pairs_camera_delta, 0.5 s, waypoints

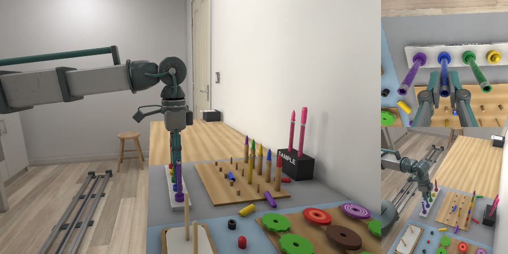R -39 84 584, 3 97 22, -18 -22 96, 11. Base. Camera 1141, -2 -97 -22

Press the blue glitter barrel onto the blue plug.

position x=+0 y=+13 z=+3 rotation rx=+0.0 ry=-0.1 rz=+0.3 grip=-11
